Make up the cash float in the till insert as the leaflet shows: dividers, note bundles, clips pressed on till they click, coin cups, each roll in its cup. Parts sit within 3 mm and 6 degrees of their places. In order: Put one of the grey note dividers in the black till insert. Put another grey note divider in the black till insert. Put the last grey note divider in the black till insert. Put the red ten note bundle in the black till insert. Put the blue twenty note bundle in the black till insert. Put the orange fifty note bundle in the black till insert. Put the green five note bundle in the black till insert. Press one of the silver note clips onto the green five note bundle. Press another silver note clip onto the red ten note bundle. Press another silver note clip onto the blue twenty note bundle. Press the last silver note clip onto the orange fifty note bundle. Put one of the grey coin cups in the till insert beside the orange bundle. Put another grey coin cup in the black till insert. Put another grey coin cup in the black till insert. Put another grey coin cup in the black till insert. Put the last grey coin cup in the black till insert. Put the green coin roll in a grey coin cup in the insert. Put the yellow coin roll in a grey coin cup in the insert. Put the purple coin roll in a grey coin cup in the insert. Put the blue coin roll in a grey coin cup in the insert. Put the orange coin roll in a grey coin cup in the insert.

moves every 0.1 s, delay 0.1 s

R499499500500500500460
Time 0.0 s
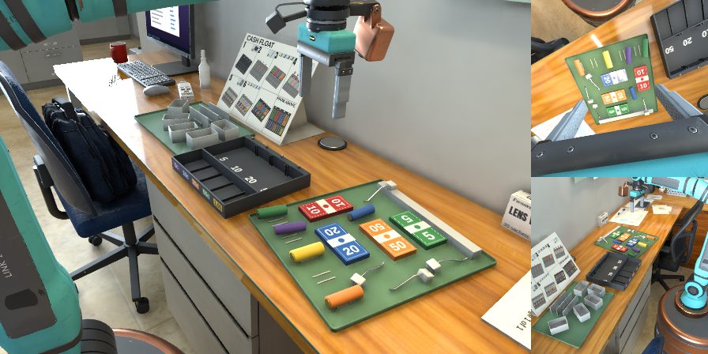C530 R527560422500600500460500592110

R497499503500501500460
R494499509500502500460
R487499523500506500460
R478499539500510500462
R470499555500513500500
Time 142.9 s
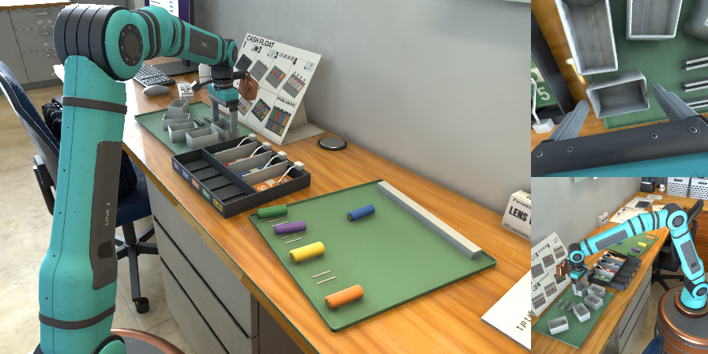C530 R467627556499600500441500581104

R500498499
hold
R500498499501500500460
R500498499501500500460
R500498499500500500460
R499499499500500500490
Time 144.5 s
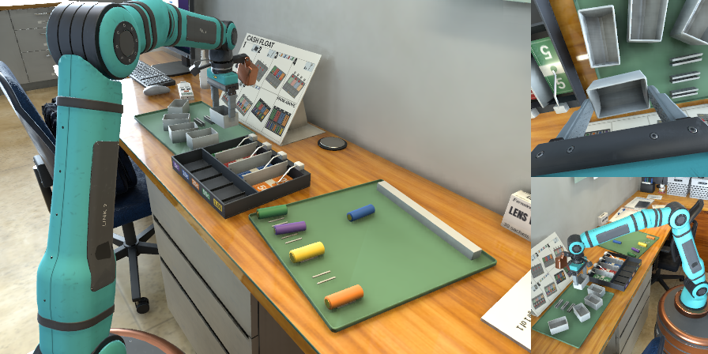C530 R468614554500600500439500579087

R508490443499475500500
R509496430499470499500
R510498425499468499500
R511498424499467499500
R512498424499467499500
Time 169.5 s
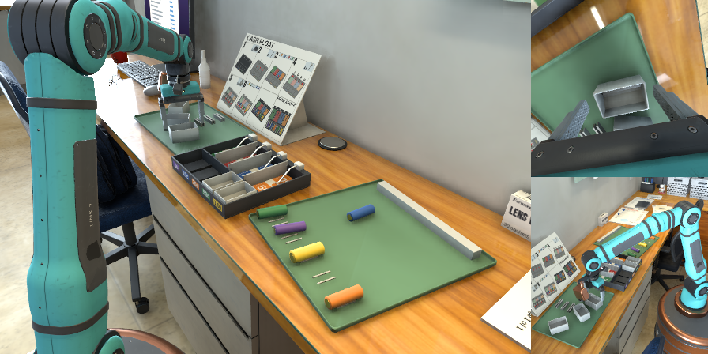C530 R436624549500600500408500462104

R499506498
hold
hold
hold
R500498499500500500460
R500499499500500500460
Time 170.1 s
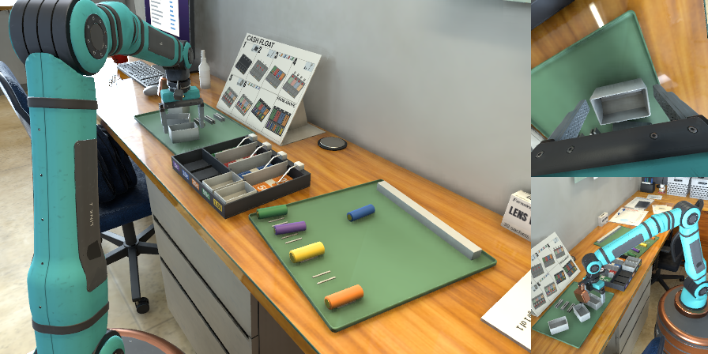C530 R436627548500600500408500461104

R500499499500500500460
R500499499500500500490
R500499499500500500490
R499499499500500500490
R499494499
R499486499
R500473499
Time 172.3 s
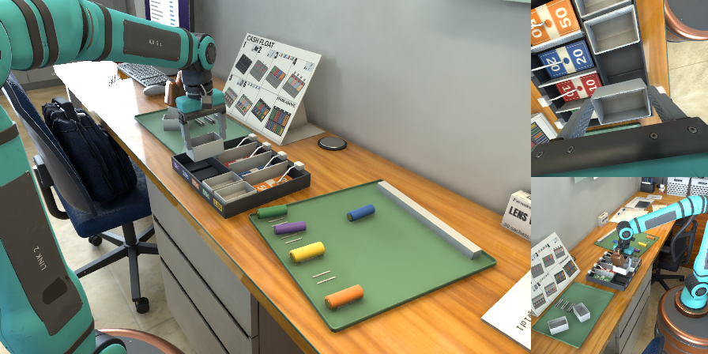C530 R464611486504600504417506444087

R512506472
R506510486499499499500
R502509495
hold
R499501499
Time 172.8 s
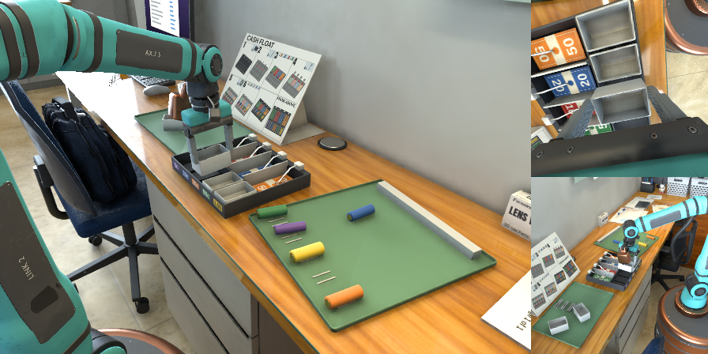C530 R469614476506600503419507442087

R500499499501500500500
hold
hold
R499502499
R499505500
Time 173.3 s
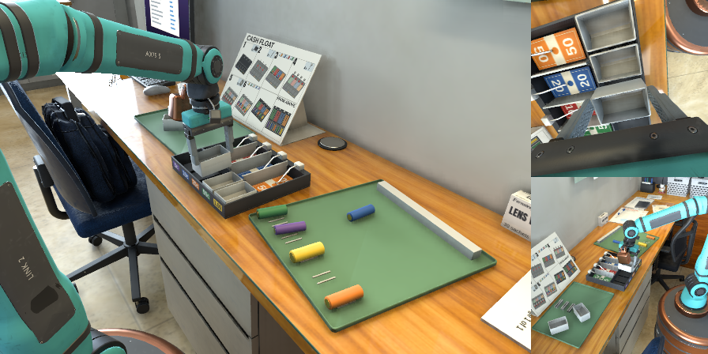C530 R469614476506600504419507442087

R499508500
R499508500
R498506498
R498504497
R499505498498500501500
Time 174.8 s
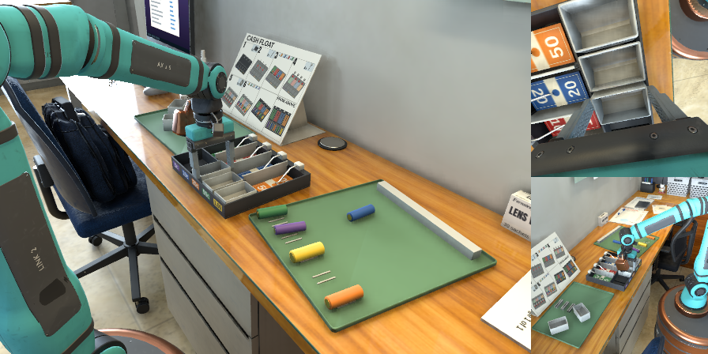C530 R469625477503600496418500442087

R500504498504500502500
R500503498
hold
hold
hold
R500499499500500500514
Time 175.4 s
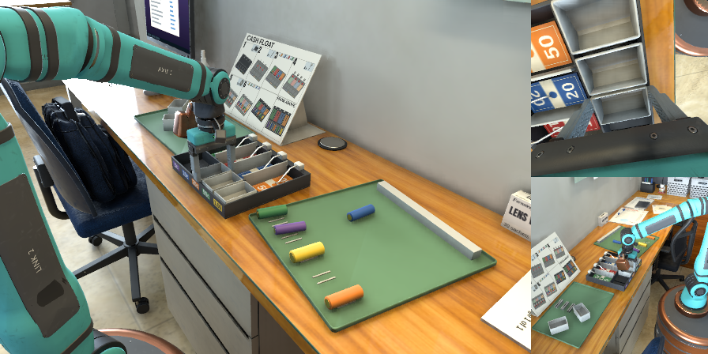C530 R469627476500600500418500442087

R500499499500500500510
hold
R499499499
R499495499
R499488499
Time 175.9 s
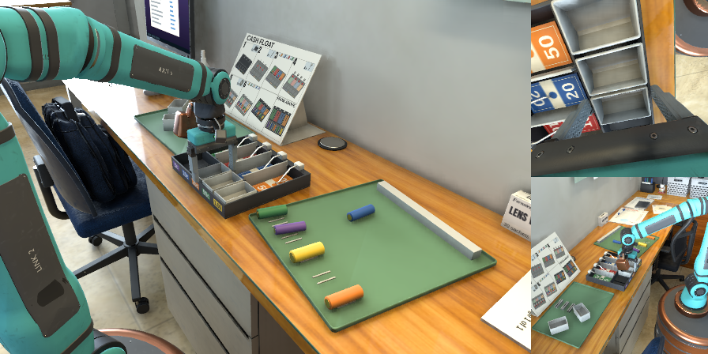C530 R469627476500600500418500442097

R498480502500501500500
R495476509
R490479522500503500500
R483487538500506500500
R476494552500509500507
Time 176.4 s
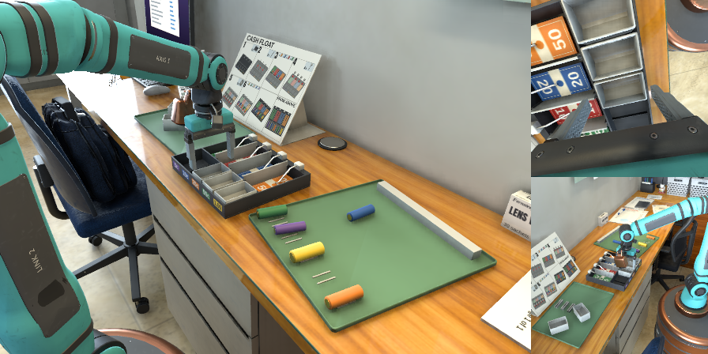C530 R467619481500600500417500444097

R471498562500510500500
R469499566501510500500
R468499568501510500500
R469499567501510500500
R469499567501511501500
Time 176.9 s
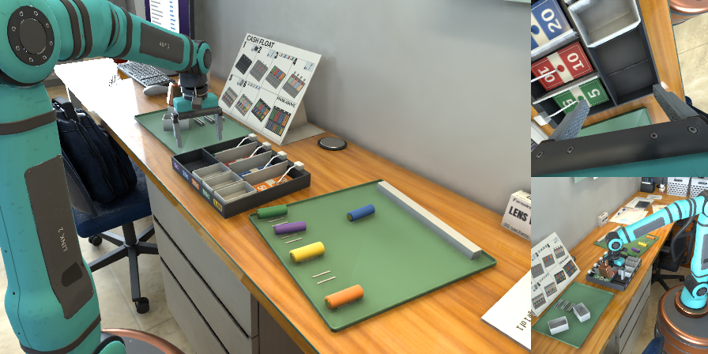C530 R454619509501600500409501458104

R469499568501511501500
R469499568501511501500
R469499568501510500500
R469499568501510500500
R468499567501510500500
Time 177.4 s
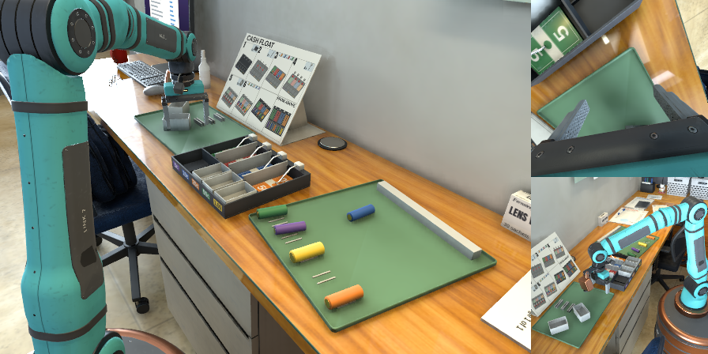C530 R440619540500600500404500473104

R469499566501510500500
R471500562501510500500
R474502555501509500500
R480505543501507500500
R487508528501504500500
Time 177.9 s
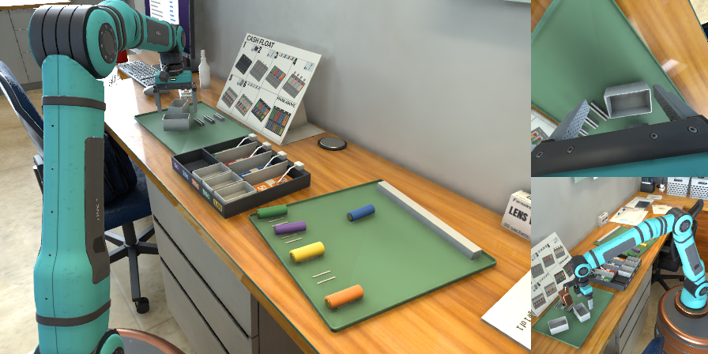C530 R427620568501600500401501488104

R493508514
hold
hold
hold
R500504499500501501500
R499509500
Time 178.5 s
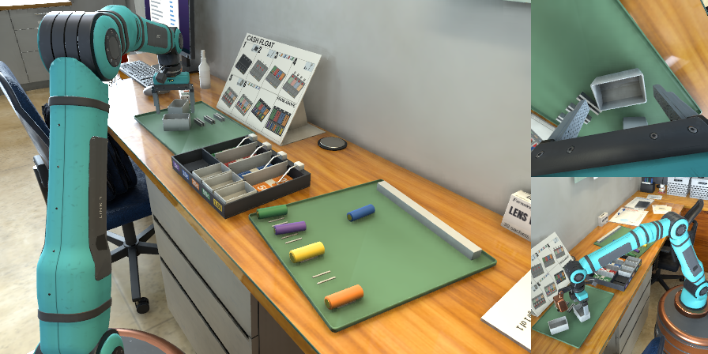C530 R424622574501600500400501491104

R499513500
R499511499
hold
hold
R500499499
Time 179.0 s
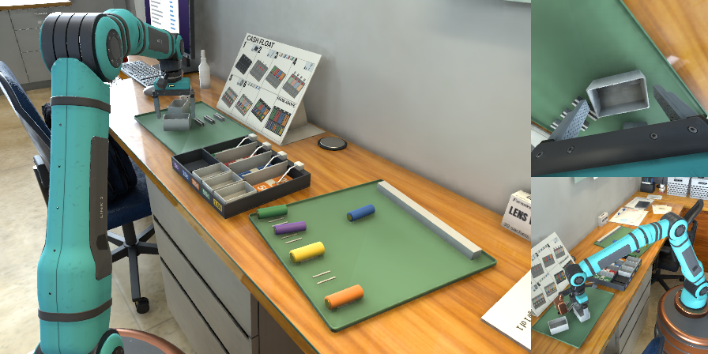C530 R424627574500600500400500492104

hold
hold
R499499499500500500460
R499498499500500500460
R499498499500500500460
R500498499500500500490
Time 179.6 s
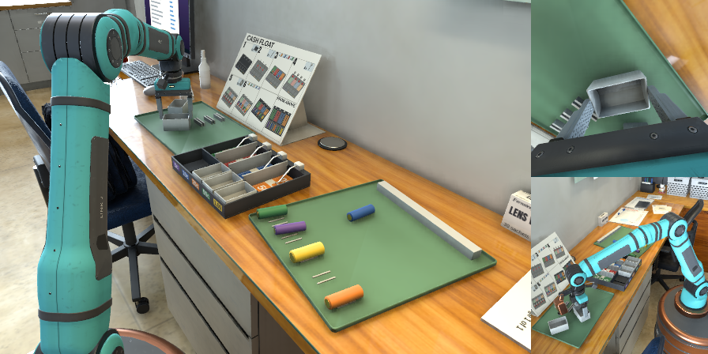C530 R424627574500600500400500492087

R500498499500500500490
R500498499500500500490
R499494499
R499486499
R499474499
R500462498
R502458494500499500500
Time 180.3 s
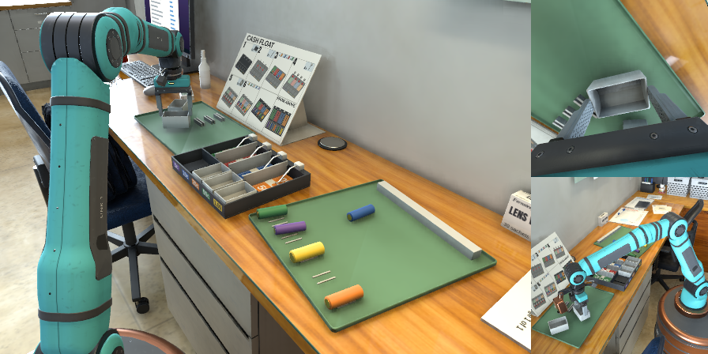C530 R424624574500600500400500492087

R505464485500497500500
R511476470500495499500
R518488453501492499500
R524494439501489498500
R527496431500487498500
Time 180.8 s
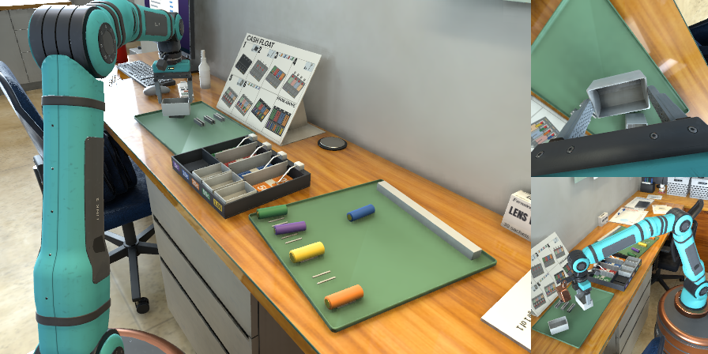C530 R428611565500600500401500486087

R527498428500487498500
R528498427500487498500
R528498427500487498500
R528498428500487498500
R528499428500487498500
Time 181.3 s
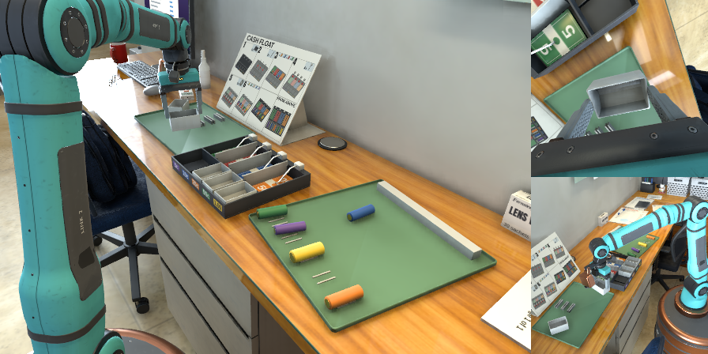C530 R441610534503600502406503466087

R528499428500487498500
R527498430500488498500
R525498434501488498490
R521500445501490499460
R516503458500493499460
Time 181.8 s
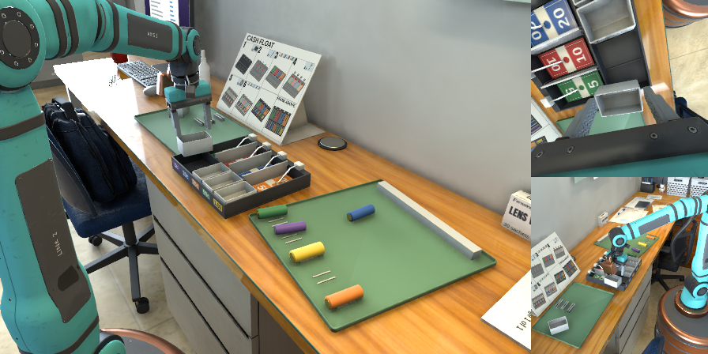C530 R453610503505600504415506448068

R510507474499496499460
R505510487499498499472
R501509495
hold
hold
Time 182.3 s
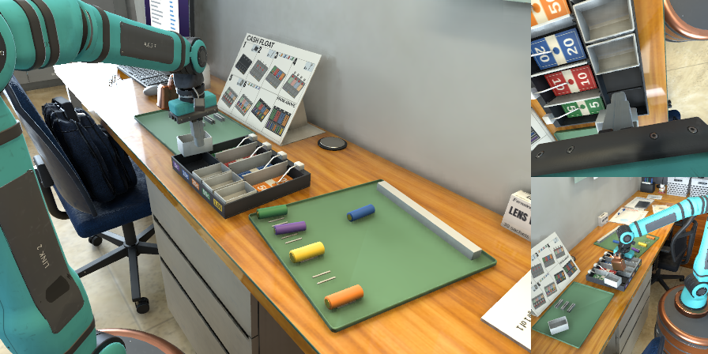C530 R458614491505600504419507442000

hold
R498496505500501500540
R495495512500502501540
R491495526499504502540
R487498536498505503540
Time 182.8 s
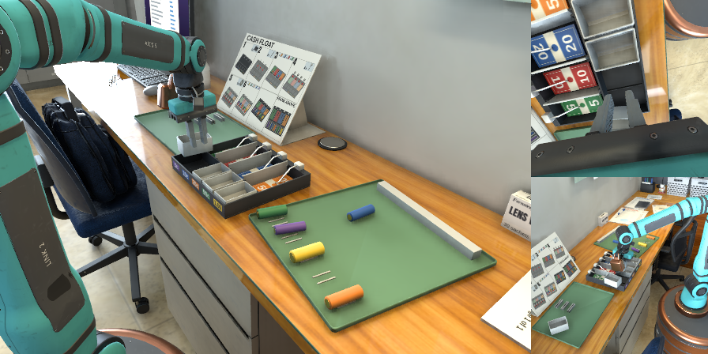C530 R457613494505600504418506443031

R485499542498506503540
R485499541498506503540
R488498530499505503524
R493498519
R496499508500502501500
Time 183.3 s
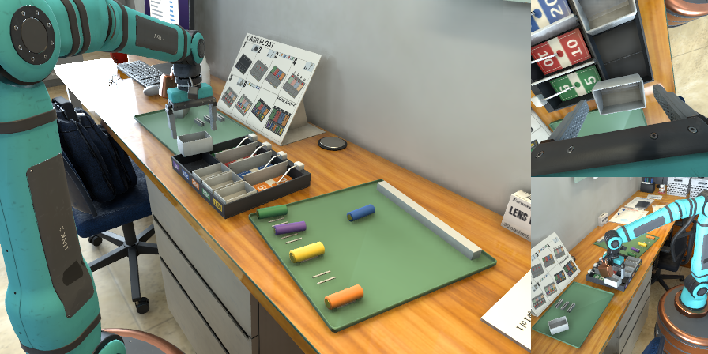C530 R451613511501600500413501450104

hold
R499499500
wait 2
R500504499
R500509500
R500512500
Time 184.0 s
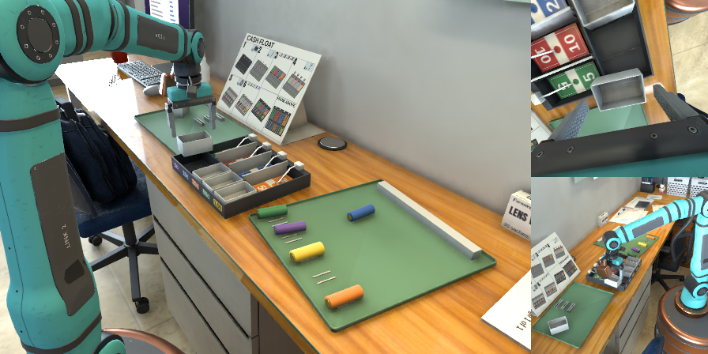C530 R451614512500600500413500452104

R500511500
hold
hold
hold
R499499499500499501460
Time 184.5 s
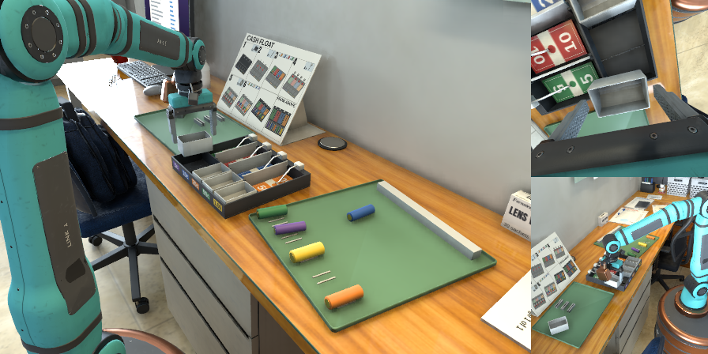C530 R451618513500600500413500452104

R499499499500499501460
R500499499500500500460
R500499498500500500490
R500499498500500500490
R499499499500500500490
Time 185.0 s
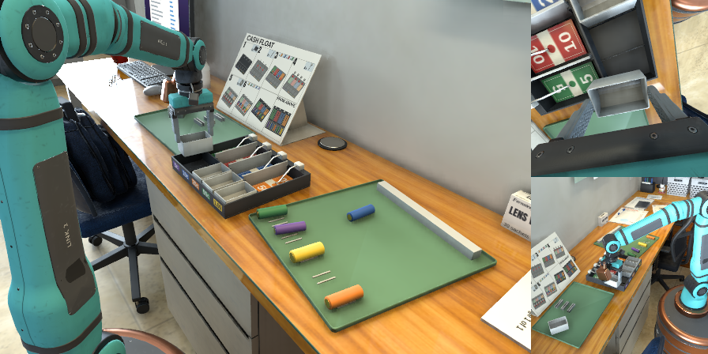C530 R451618512500600500413500451087

R499499499
hold
hold
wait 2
R500491499
R500482497
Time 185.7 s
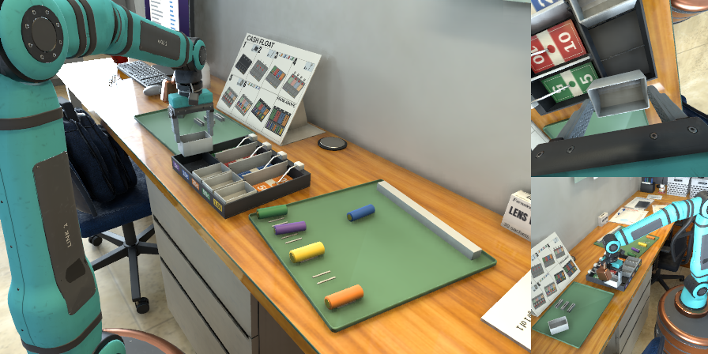C530 R451618512500600500413500451087

R503477488501498499500
R507478477502497498500
R512485462503494497500
R515493453503493496500
R515500453503493496500
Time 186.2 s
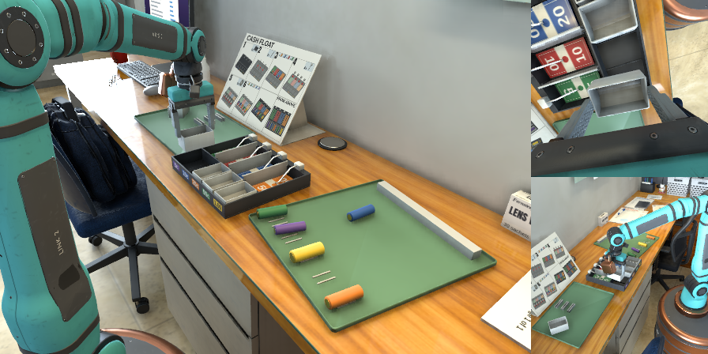C530 R454610504502600502415503447087

R512504462502495496500
R507508477
R503511489
R500508497
R499503499500499500500
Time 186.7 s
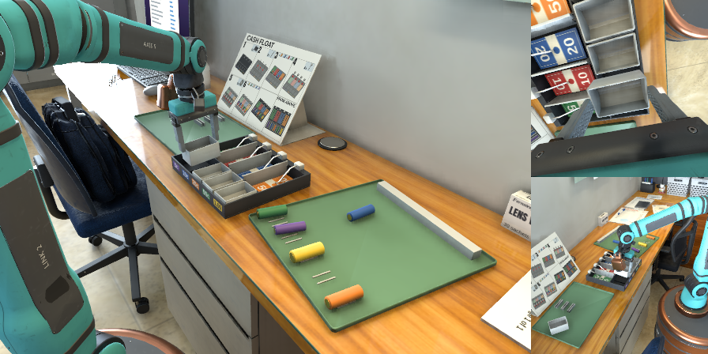C530 R458614491505600505419507442087

R499499499
hold
hold
R499501499
R499505500500501500500
R499508500
